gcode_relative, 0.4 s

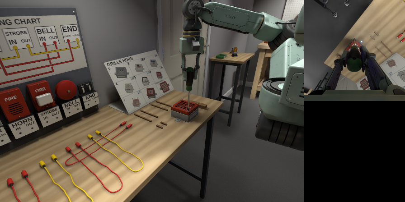R 582 -42 232, 0 0 -100, 60 80 0, 31. Base. Camera 131 483 449, 73 -52 -44, -60 -80 -6

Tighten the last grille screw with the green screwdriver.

G91 G1 X1.3 Y2.6 Z-0.1 A0.1 B-0.2 C-49.2 S21.8
